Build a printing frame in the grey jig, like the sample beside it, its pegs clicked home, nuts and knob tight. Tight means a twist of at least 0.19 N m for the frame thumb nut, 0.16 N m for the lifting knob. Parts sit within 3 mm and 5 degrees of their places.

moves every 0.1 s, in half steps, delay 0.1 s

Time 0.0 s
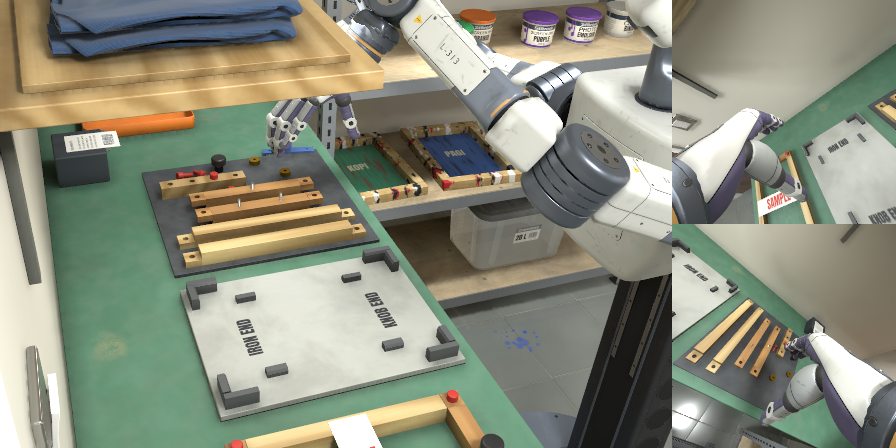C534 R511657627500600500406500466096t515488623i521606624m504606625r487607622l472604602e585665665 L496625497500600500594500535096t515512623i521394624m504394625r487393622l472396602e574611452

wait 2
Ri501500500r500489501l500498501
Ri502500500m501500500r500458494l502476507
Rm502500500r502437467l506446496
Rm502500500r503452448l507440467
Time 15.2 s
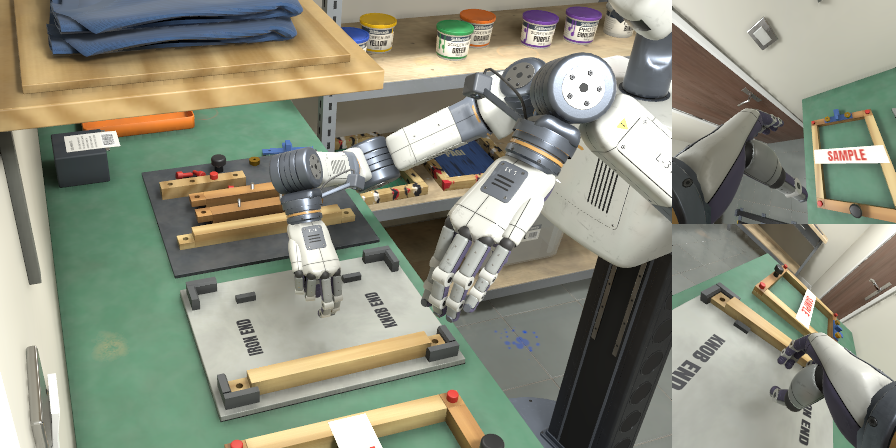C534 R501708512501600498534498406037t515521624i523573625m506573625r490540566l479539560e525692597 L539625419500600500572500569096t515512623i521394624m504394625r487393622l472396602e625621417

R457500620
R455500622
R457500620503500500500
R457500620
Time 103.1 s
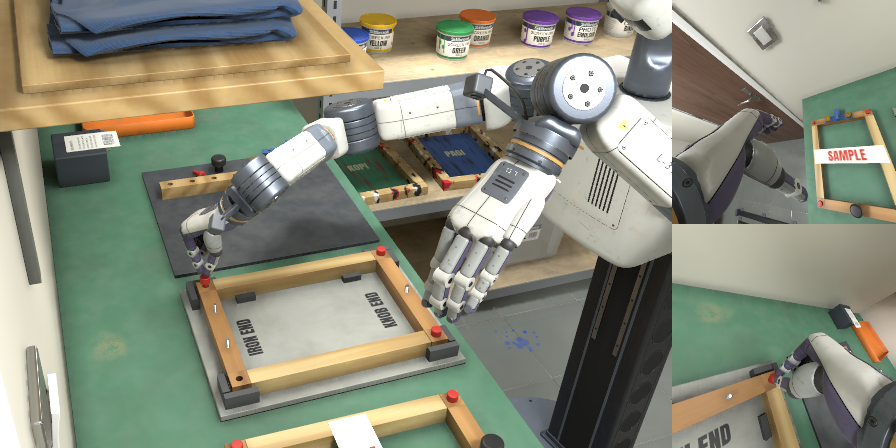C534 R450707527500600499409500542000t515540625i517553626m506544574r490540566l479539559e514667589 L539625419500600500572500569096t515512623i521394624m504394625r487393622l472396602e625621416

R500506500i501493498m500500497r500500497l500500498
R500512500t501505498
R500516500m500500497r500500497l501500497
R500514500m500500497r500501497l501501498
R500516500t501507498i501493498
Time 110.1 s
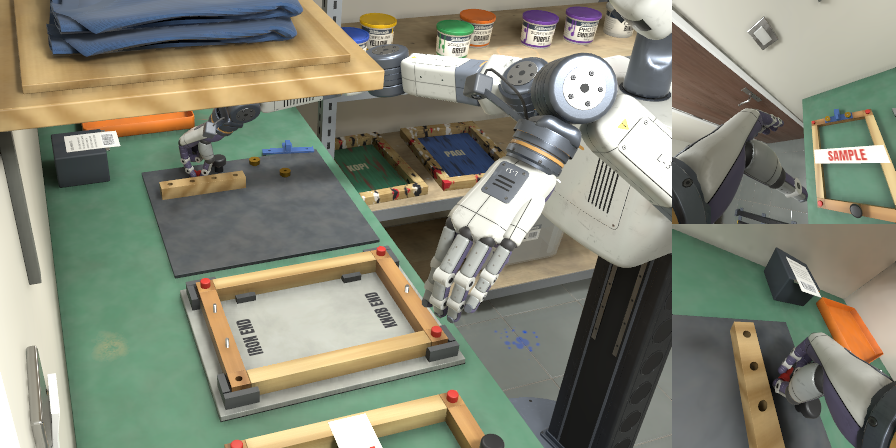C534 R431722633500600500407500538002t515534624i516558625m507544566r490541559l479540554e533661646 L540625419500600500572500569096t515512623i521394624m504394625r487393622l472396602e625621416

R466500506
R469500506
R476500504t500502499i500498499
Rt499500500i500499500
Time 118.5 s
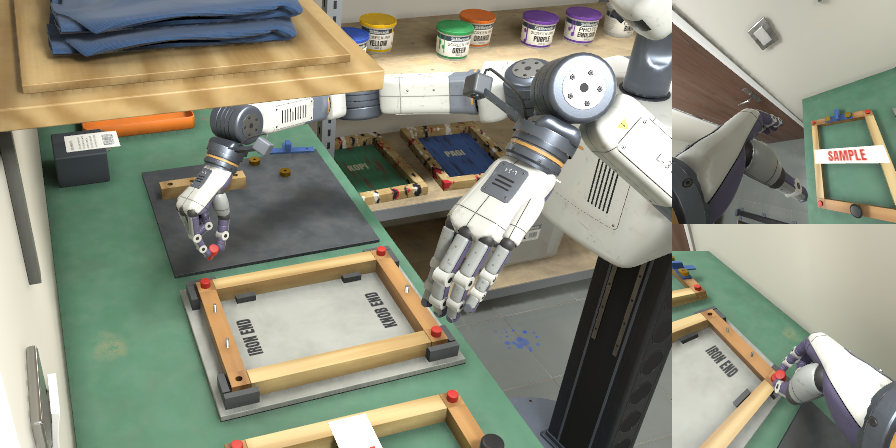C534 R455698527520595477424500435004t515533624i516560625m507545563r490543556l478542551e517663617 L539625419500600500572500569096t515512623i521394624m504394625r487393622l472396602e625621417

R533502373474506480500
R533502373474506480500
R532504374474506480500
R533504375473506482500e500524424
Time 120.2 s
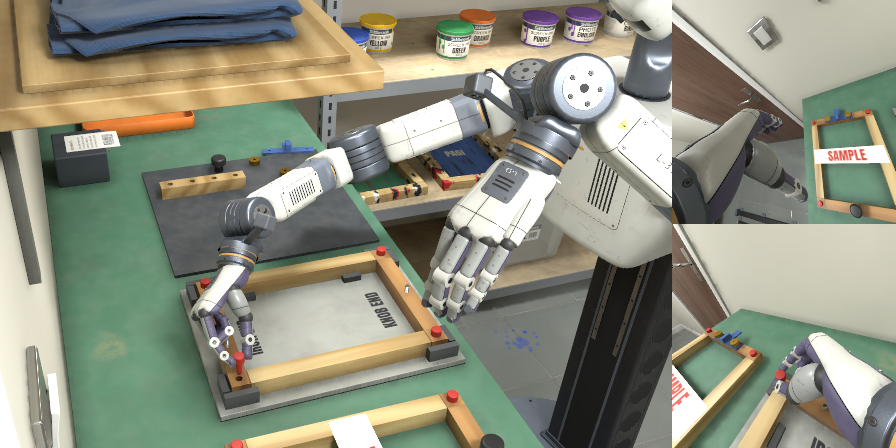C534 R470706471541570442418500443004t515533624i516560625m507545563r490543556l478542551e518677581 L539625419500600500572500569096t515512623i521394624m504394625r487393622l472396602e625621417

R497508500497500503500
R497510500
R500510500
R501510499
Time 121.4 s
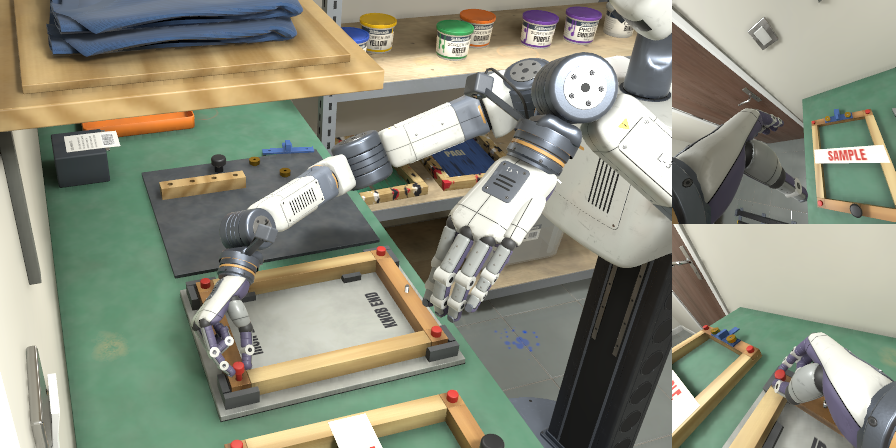C534 R470711471540570441418498443004t516533624i516560625m507545563r490543556l478542551e519680581 L540624419500600500572500569096t515512623i521394624m504394625r487393622l472396602e625621417

hold
hold
R501496501
R501482501
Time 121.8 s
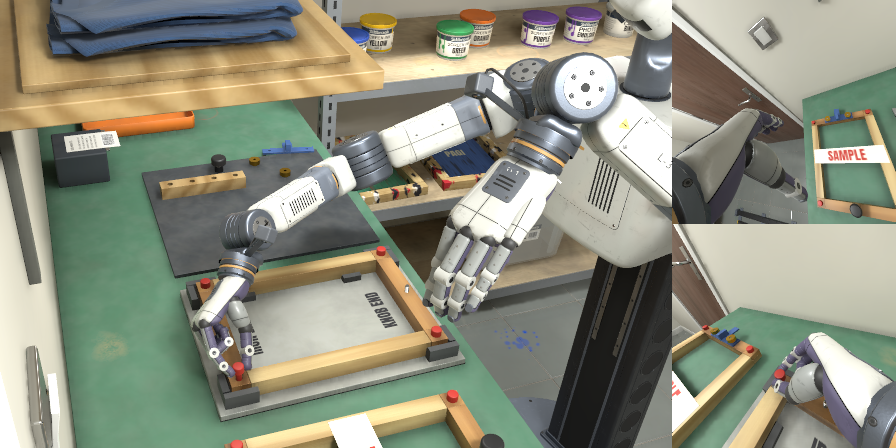C534 R470711471540570440418498443004t516533624i516560625m507545563r490543556l478542551e519680580 L540625419500600500572500569096t515512623i521394624m504394625r487393622l472396602e625621417

R500472500
R499472499
R500482500
R500492500
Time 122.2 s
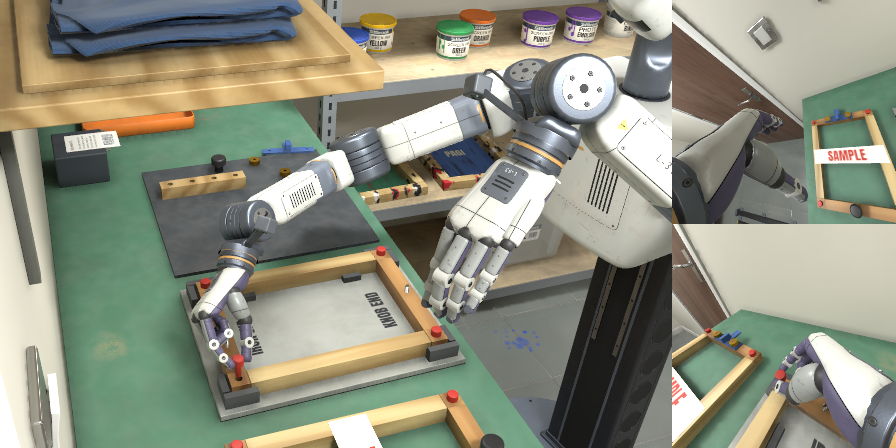C534 R470706471540570441418498443004t515533624i516560625m507545563r490543556l478542551e518679581 L539625419500600500572500569096t515512623i521394624m504394625r487393622l472396602e625621417

hold
hold
hold
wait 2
R500504500500498500500
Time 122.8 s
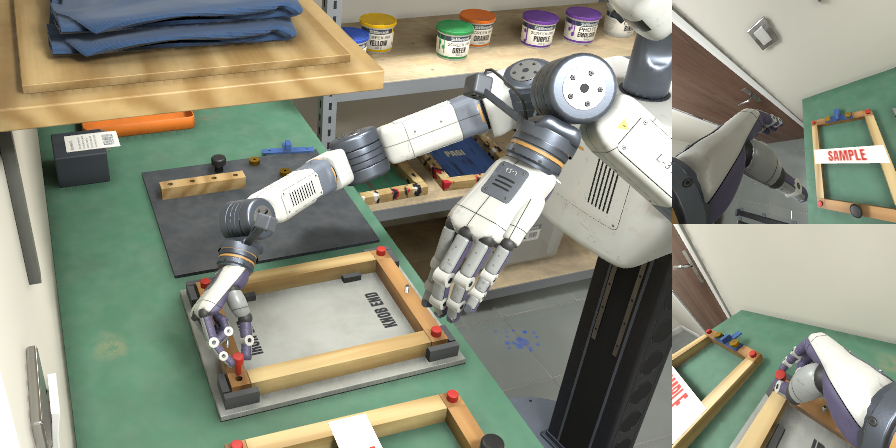C534 R470706471540570441418498443004t515533624i516560625m507545563r490543556l478542551e518678581 L539625419500600500572500569096t515512623i521394624m504394625r487393622l472396602e625621417

R501508501500496500500
R501510501
R500508500
R500508500
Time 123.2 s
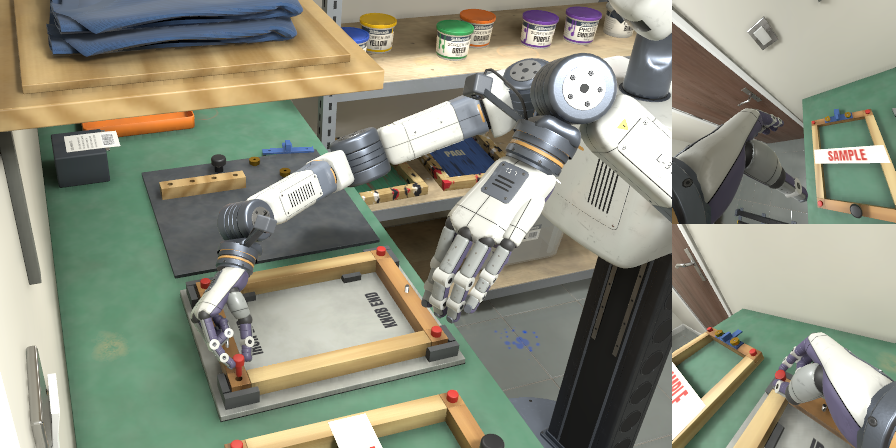C534 R470707471541570442419498441004t515533624i516560625m507545563r490543556l478542551e518679581 L539625419500600500572500569096t515512623i521394624m504394625r487393622l472396602e625621417

R500510500
R500512500
R500512500
R500512500
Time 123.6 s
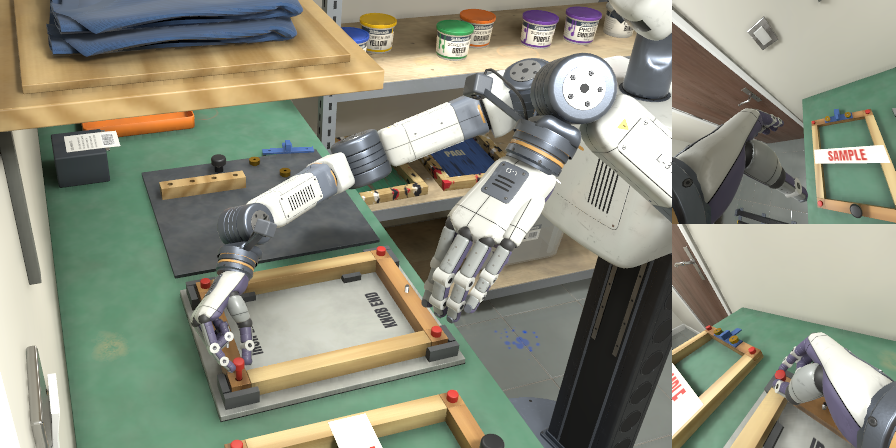C534 R470709471541570442419498441004t515533624i516560625m507545563r490543556l478542551e519680581 L539625419500600500572500569096t515512623i521394624m504394625r487393622l472396602e625621417

R500514500
R500514500
R500516500501500501500
hold
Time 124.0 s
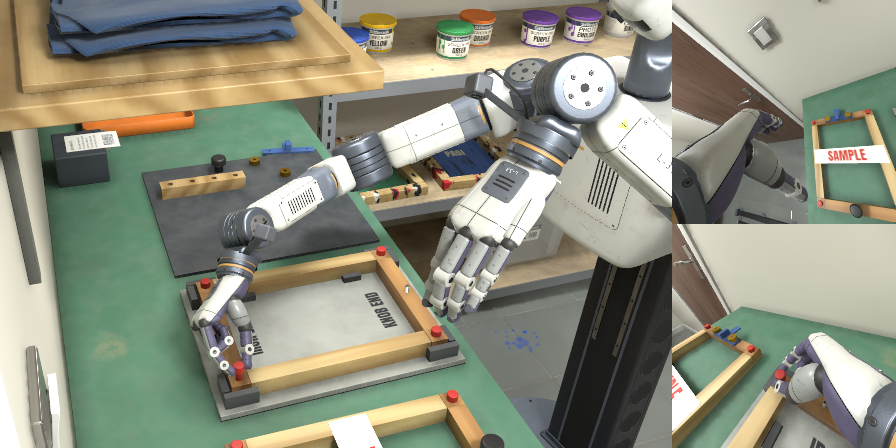C534 R470711471541570441419498441004t516533624i516560625m507545563r490543556l478542551e519681580 L540625419500600500572500569096t515512623i521394624m504394625r487393622l472396602e625621417

hold
hold
R501496501
R501482501
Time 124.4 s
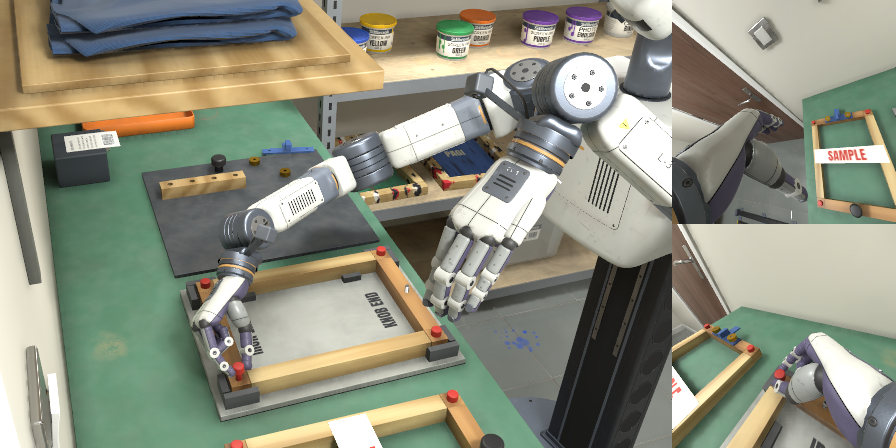C534 R470711471540570441419497441004t516533624i516560625m507545563r490543556l478542551e519681580 L540625419500600500572500569096t515512623i521394624m504394625r487393622l472396602e625621417

R500472500500502500500e492484509
R500472500e492482509
R501482501
R500494500
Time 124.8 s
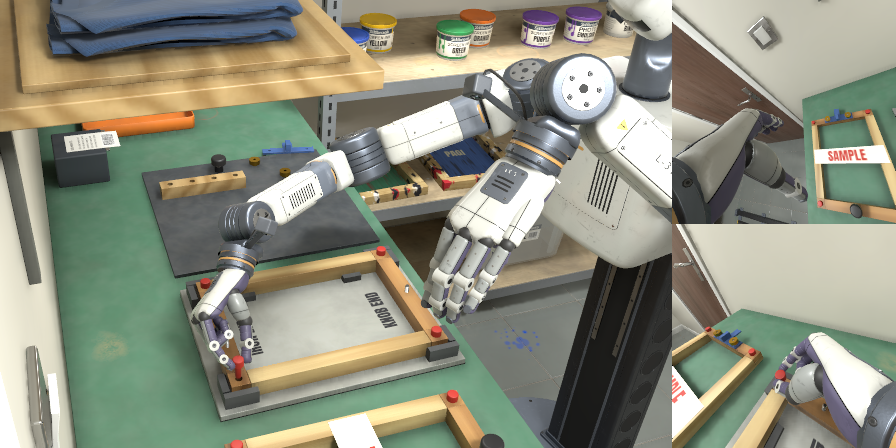C534 R470707471540571441419497442004t515533624i516560625m507545563r490543556l478542551e518678582 L539625419500600500572500569096t515512623i521394624m504394625r487393622l472396602e625621417

R499498499
hold
hold
hold
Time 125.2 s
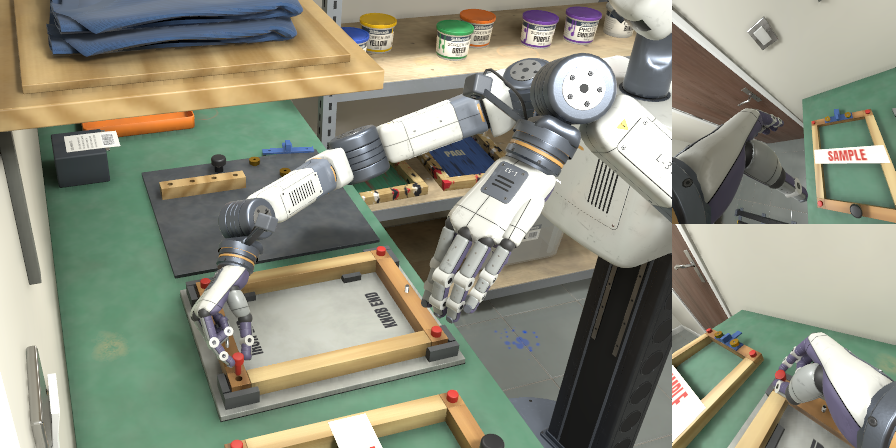C534 R470706471540571441419498442004t515533624i516560625m507545563r490543556l478542551e518678582 L539625419500600500572500569096t515512623i521394624m504394625r487393622l472396602e625621416

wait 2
R501504499500500497500
R501508499500498497500
R501510499
R500510500
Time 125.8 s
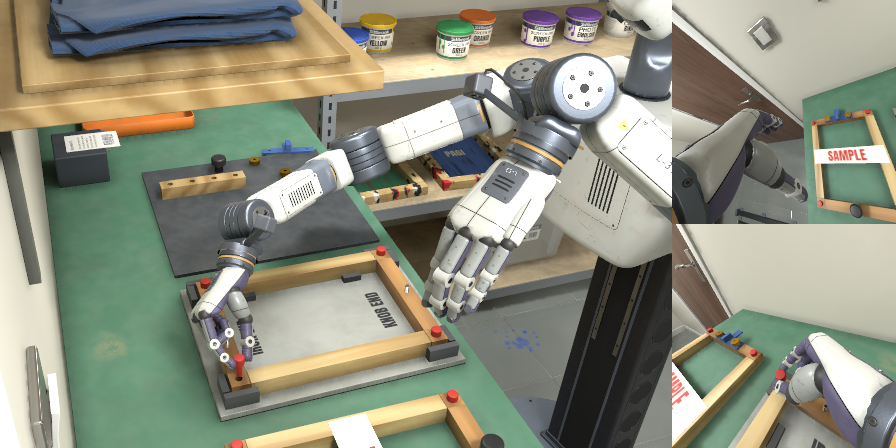C534 R470707471541570442419499441004t515533624i516560625m507545563r490543556l478542551e518678581 L539625419500600500572500569096t515512623i521394624m504394625r487393622l472396602e625621417

R500510500
R500510500
R500510500
R500512500
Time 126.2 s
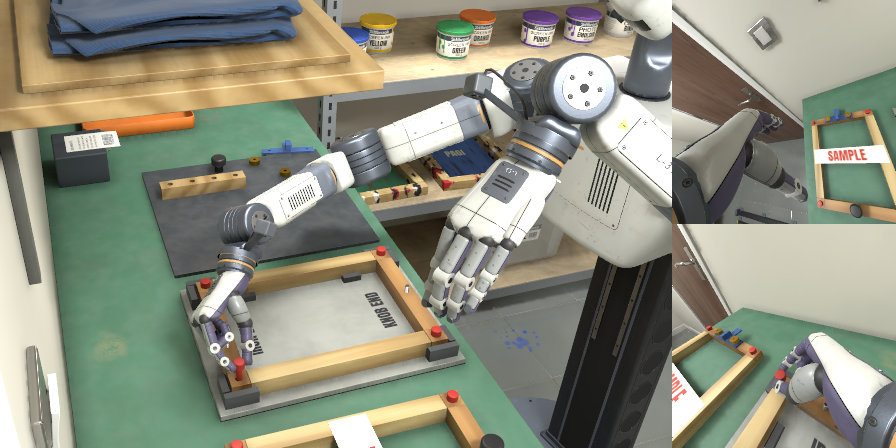C534 R470709471541570442419499441004t515533624i516560625m507545563r490543556l478542551e519679581 L539625419500600500572500569096t515512623i521394624m504394625r487393622l472396602e625621417

R500514500
R500514500
R500514500
R500516500
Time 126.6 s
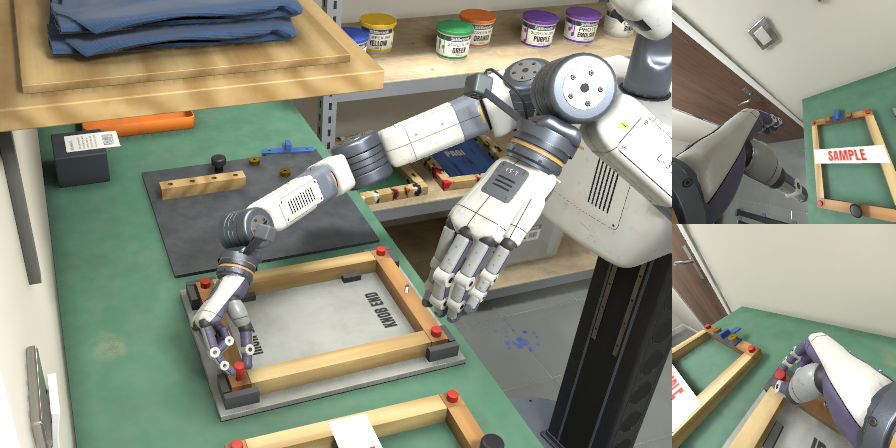C534 R470711471541570441419498441004t515533624i516560625m507545563r490543556l478542551e519680580 L540625419500600500572500569096t515512623i521394624m504394625r487393622l472396602e625621417

hold
R500514500
hold
hold
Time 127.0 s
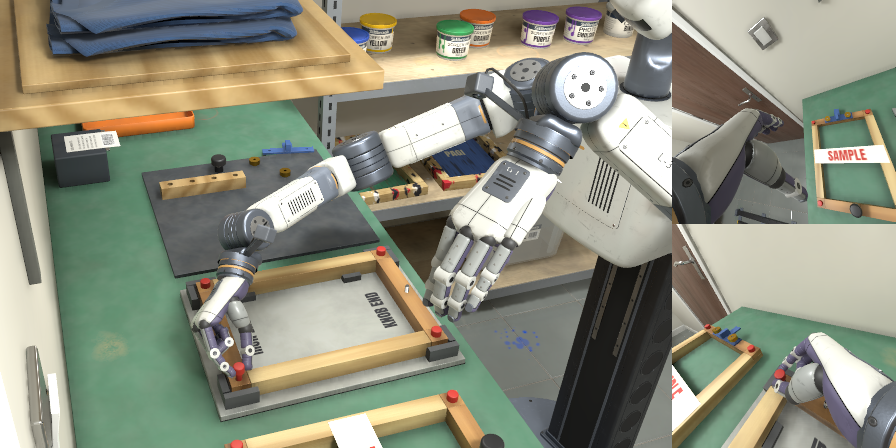C534 R470711471541570441419498441004t516533624i516560625m507545563r490543556l478542551e519680580 L540625419500600500572500569096t515512623i521394624m504394625r487393622l472396602e625621417

R500496500
R500482500
R500474500501502499500
R501472501
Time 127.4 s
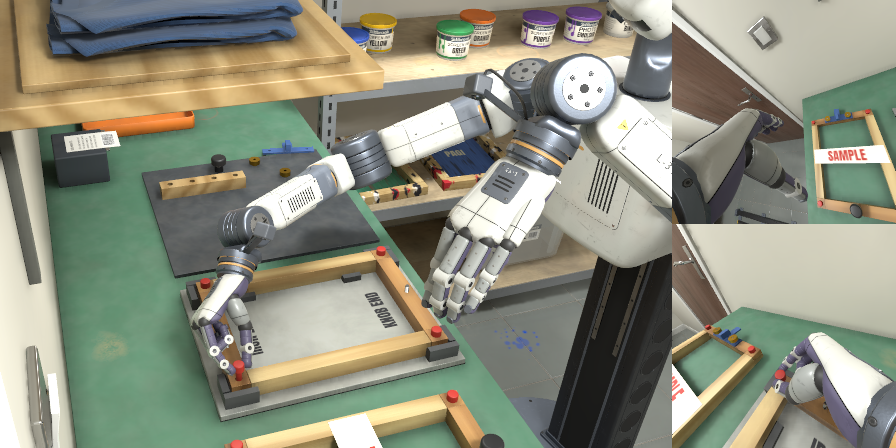C534 R470709471541570442419499441004t515533624i516560625m507545563r490543556l478542551e519680580 L539625419500600500572500569096t515512623i521394624m504394625r487393622l472396602e625621416

R501482501500502500500
R500492500500502500500
hold
hold
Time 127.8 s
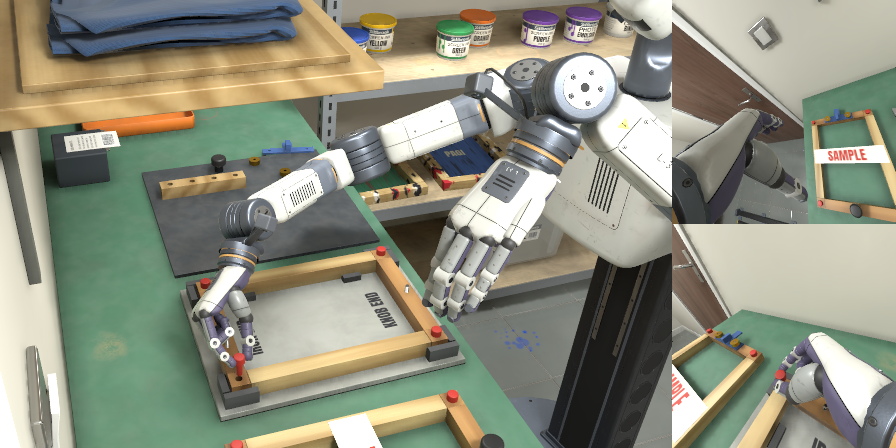C534 R470706471540570441418499443004t515533624i516560625m507545563r490543556l478542551e518678581 L540625419500600500572500569096t515512623i521394624m504394625r487393622l472396602e625621417

R499498501
hold
hold
hold
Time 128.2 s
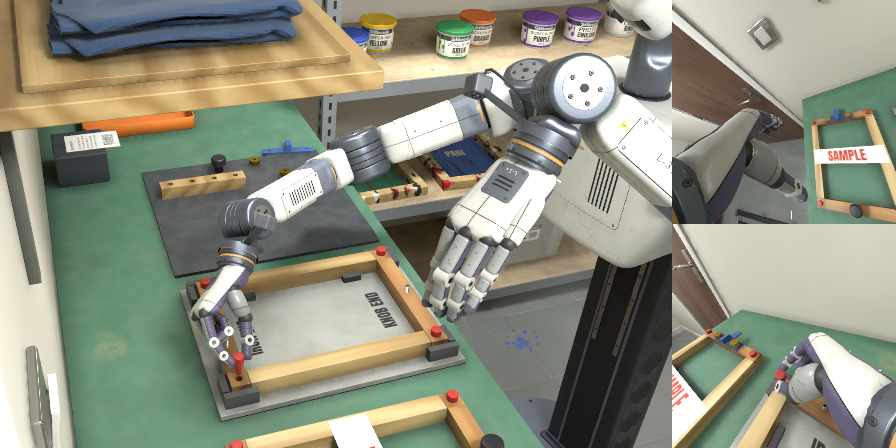C534 R470706471540570441418499443004t515533624i516560625m507545563r490543556l478542551e518678581 L539625419500600500572500569096t515512623i521394624m504394625r487393622l472396602e625621417

R500506500
R499508501500498503500
R499510501
R500508500
R501510499
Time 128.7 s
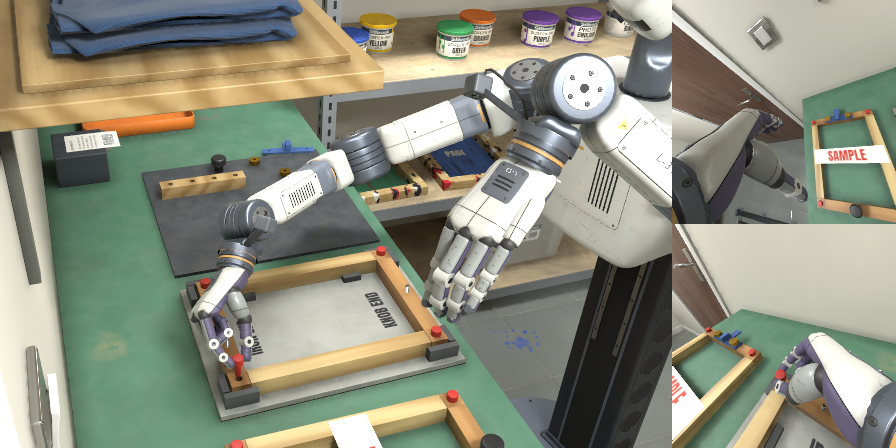C534 R470707472540571441419498442004t515533624i516560625m507545563r490543556l478542551e518678581 L539625419500600500572500569096t515512623i521394624m504394625r487393622l472396602e625621416

R500510500
R500510500
R500512500
R500514500
